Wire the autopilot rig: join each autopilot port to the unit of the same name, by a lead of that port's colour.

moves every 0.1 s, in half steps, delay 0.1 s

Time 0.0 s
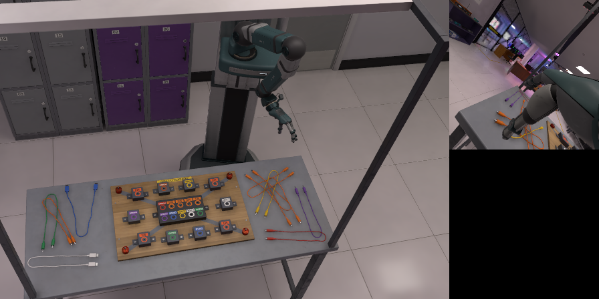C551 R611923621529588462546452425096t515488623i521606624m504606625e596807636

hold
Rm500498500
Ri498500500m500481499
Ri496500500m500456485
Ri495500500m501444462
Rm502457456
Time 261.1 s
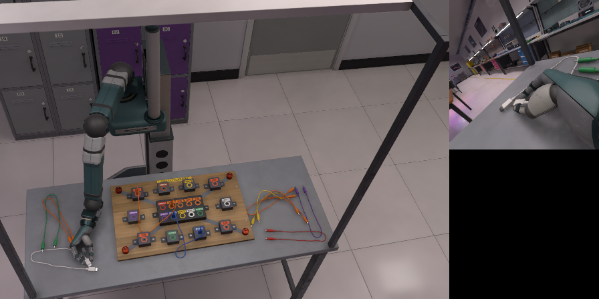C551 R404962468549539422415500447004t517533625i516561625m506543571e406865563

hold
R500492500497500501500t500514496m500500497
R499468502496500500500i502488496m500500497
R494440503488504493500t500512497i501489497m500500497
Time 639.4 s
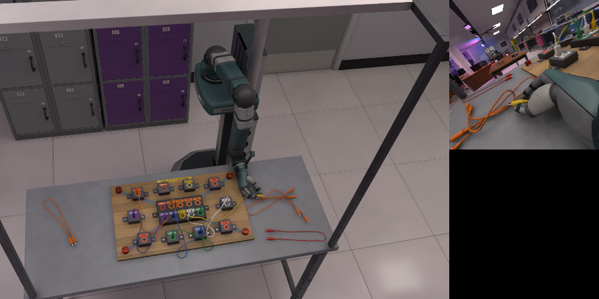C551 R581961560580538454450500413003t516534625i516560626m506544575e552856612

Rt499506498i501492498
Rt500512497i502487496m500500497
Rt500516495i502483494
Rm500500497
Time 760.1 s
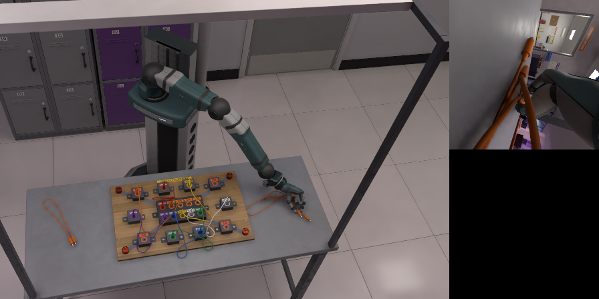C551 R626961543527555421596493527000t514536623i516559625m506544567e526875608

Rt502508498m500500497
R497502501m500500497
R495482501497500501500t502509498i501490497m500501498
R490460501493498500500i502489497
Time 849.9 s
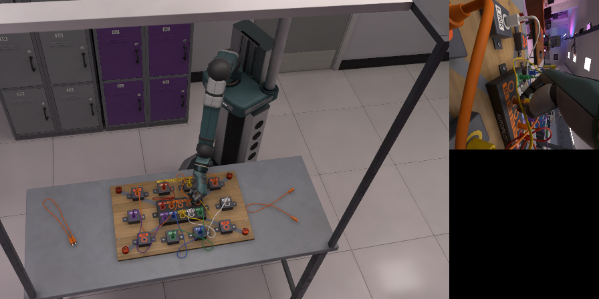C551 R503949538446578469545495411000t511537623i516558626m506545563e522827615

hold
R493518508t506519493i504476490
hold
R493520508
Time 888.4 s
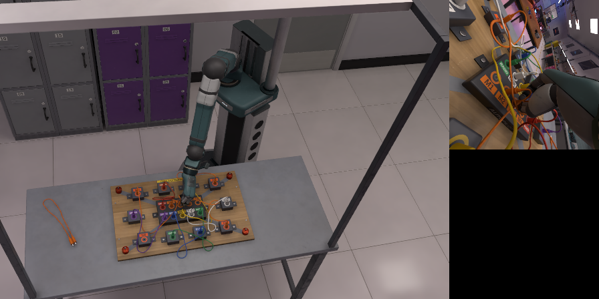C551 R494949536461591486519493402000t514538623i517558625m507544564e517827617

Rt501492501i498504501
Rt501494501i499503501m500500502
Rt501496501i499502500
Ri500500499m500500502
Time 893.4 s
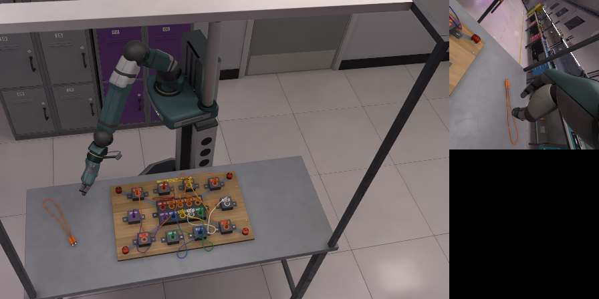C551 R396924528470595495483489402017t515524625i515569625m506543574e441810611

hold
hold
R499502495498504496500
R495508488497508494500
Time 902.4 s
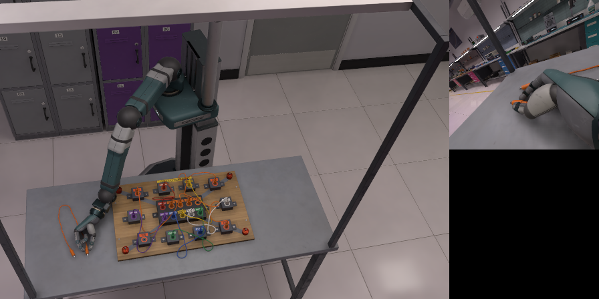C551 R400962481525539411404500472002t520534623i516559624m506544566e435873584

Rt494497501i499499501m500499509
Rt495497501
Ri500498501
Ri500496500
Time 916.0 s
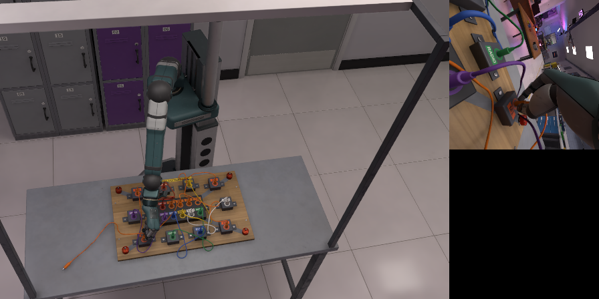C551 R460949491464588470543488411000t510537623i517556625m507546562e465836586

R488518500
Rt506514495i502484493
R488518500
hold
hold
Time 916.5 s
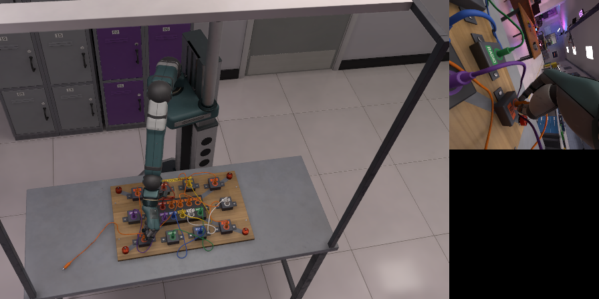C551 R460949491464588470543488411000t509537623i516555625m507546562e465836586

R488512500t508518494i504481492
R488508500501502498500t506518494i503482493m500500501
R488504497t502506498i501494498m500500501
R488500497t500499500i500501500m500500499
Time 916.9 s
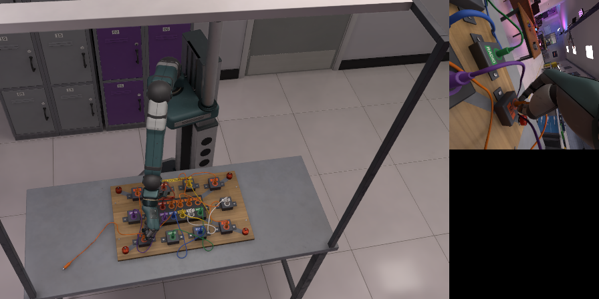C551 R460949491464588471542487410000t509537623i516555625m507546563e465836586

R489500498t500497500i500503500m500500499
Rt500496500i499504500
hold
Ri499502500
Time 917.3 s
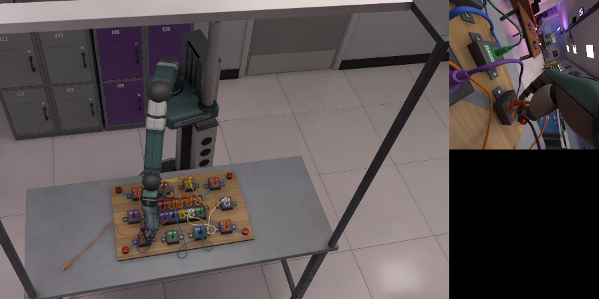C551 R459949491464589471542488410004t509533623i516559625m507546562e465835586

hold
hold
R497490501
R499480502
R499474502
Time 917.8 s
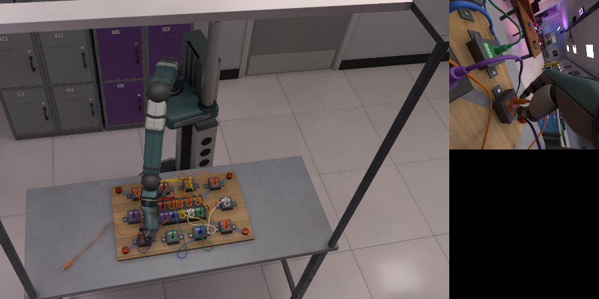C551 R458949491464589471542488410006t509532623i515561625m507546562e465835586

R502476501i500500499
R500484500
R500494500t503499501i500502500m500500502
Rt505498501i500503501m500498507
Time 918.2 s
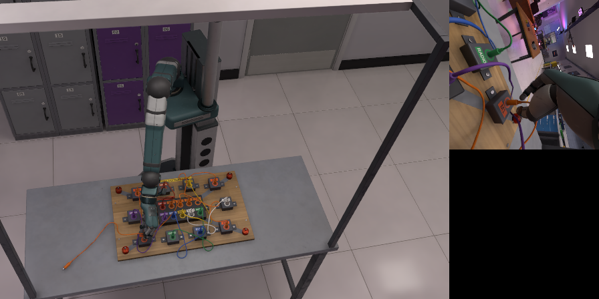C551 R458944491464589471542488410006t509532623i516561624m507546562e465832588

Rt506503501i500500501m499498512
Ri500498501
Ri500497500
Rt501504500i500496500
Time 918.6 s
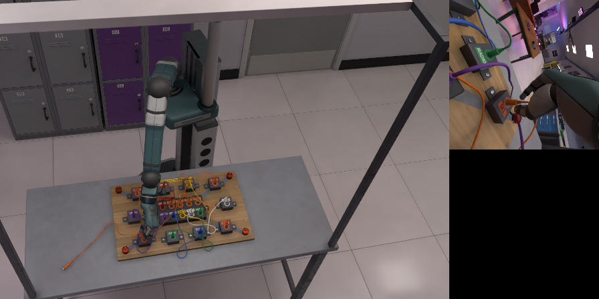C551 R458944491464589471542488410005t514533624i516562625m506543573e465832588

Ri500495500
Rt500503500
Rt500503500i501495500
Rt500503500i500499500
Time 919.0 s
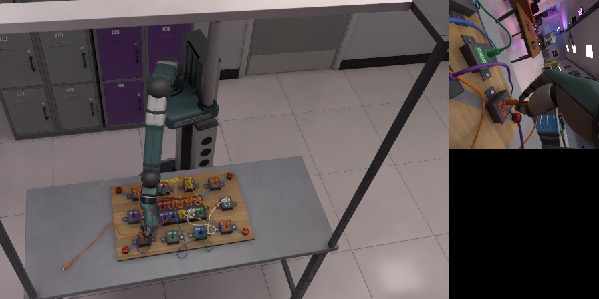C551 R458944491464589471542488410000t515537624i516558626m506543574e465832588

Rt500503500
Rt500501500i500496499
Rt500505498i501491497m500500498
Rt501510497i502487496m501500497
Rt501511496i502486495
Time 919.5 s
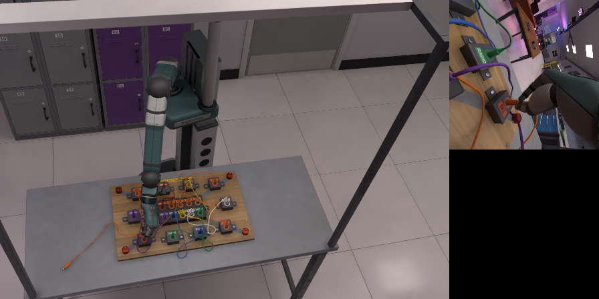C551 R459944491464589471542488410000t515538624i516556626m506543574e465832588

Rm500500497
Rm500500497
Rt501509497i502489496m500500497
Rt500505499i501493498m500500497
Rt500506498m500500497
R499506502t501507498i502491497m500500497
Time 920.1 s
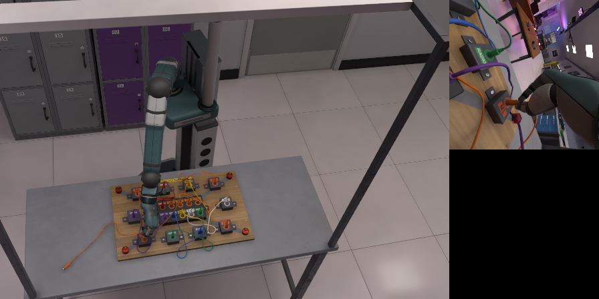C551 R459944491464589471542488410000t515539624i516555626m506544568e465832588

R499512502i502490497m500500497
R499518502t501509497i502489496m500500497
R499522502t501510496i502487495m500501498
R498526499t502512496i502485495m500501498
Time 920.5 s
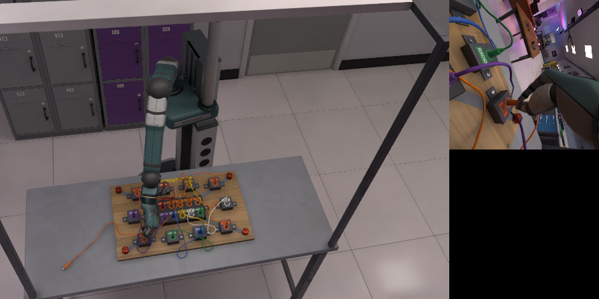C551 R459945491464588470542487410000t514539624i516555626m506544564e465832587

R497530498t503514495i503484494
R497528501t503515495i503482493
R499528502t504517494i503480492
R500528504
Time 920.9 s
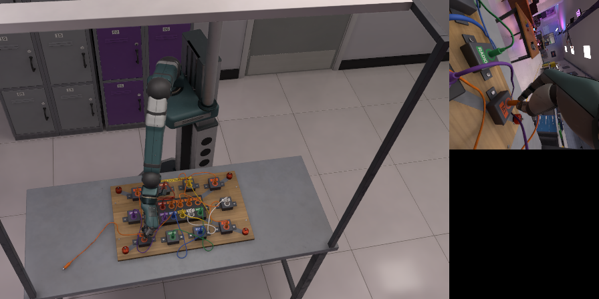C551 R459945491464588469542486410000t513540623i517555626m506545563e465833587

R498528508
R496530507t503514495i499483492
R495532504t502508497i497488495m500500501
Rt501504499i497491497m500500503
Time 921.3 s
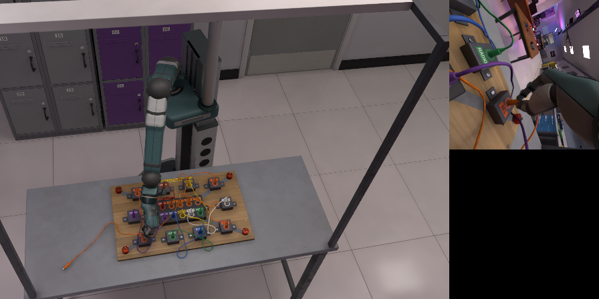C551 R459945491464588469542486410000t514541623i520556626m506545563e465833587

R497528501
Rm500499504
hold
hold
R495520501i501491497m500500502
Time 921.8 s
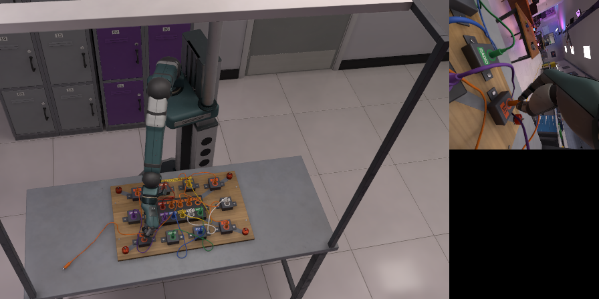C551 R459945491464588469542486410000t513540624i517556626m506544568e465833587

R494512499t502504499i500493498
R494506499t500501499i500498499m500500501
R494500499t500499500i500501500m500500499
Rt500497500i500503500
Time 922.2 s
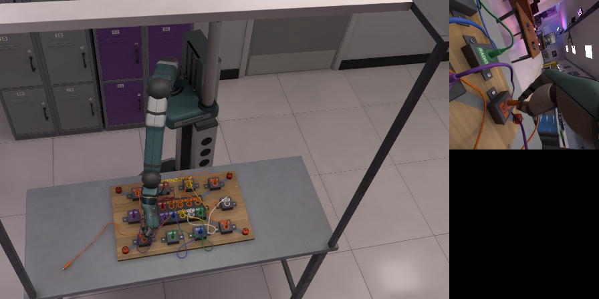C551 R459945491464588471542487410000t513539624i516557626m506544569e465833587

R497500498t500495500i500505500
Rt501489500i499510499m500500502
Rt502492501
Rt502495501i499504499
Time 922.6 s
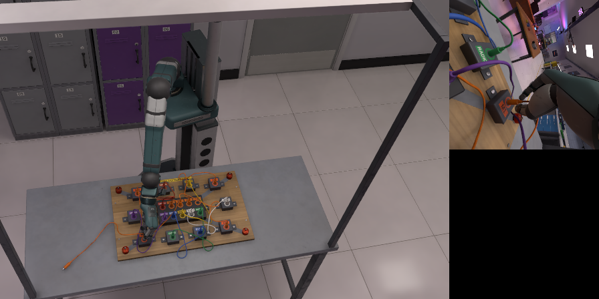C551 R458945491464589471542488410007t513532624i516563626m507544569e465833587

Rm500500502
R502498501i500498500m500500502
R511484509500498500500m500500502
R520464517m500500502
R518440517499500497500m500500502
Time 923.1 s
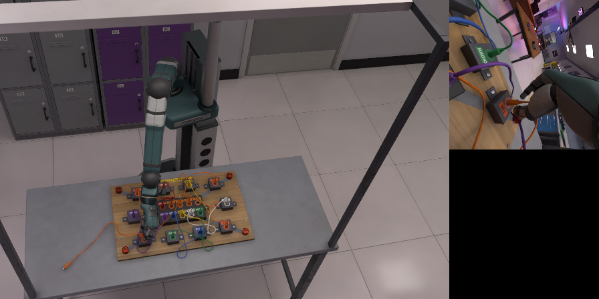C551 R459944491464589471542488410010t515529625i515565625m507544572e465831588

R506426510499504495500
R484440500498514487500
R466464491496522479500t500494500i500506500m500500501
R455486485495528476500t500489500i500511500
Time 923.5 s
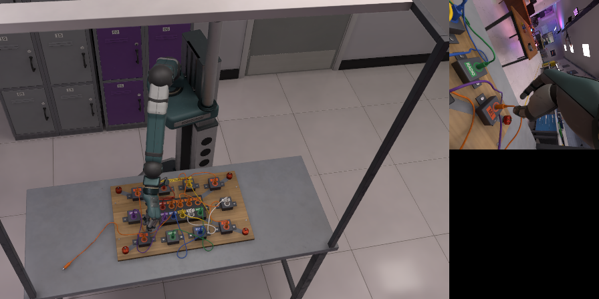C551 R460931494467590471538485409010t515529625i515565625m507544573e466822594

R454494484494528475500
R454498484493528477500
R453498486491528476500
R451500485491528476500
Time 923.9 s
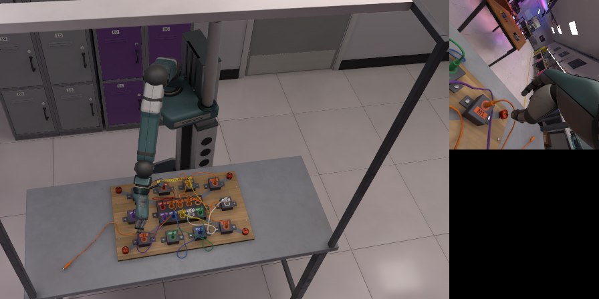C551 R452929490478594473516476404025t515519625i515575625m507544574e461823594

R451498485491526476500
R453500486491526476500
R453500486491526476500
R451500485491526476500
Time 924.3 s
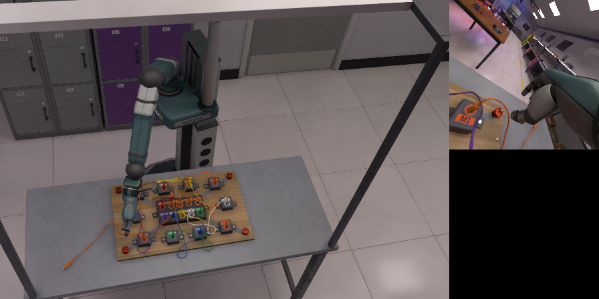C551 R442929487489595470492469405026t515518625i515575625m507544574e457825592

R450500487489526475500
R450500487489526475500
R451500488489526475500
R451500488489524475500
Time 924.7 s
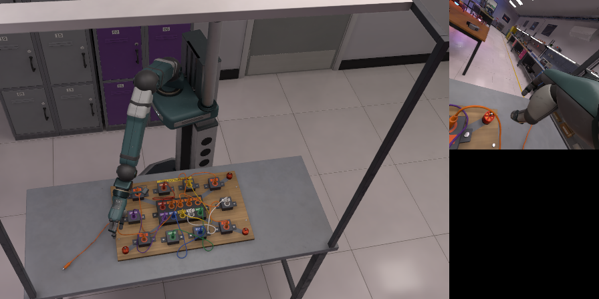C551 R433929484500594465469466411026t515518625i515575625m507544574e452829591

R451502488489524475500
R450502487486524476500
R451502488486524476500
R450502487486524476500
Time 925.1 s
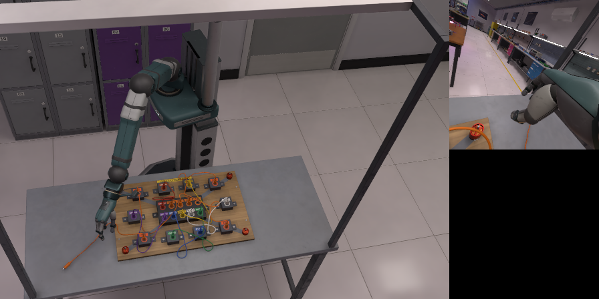C551 R423929481510589456447467421026t515518625i515576625m507544574e448833590

R450502487486524473500
R451504488486524473500
R450502490485522475500
R451504488485522475500
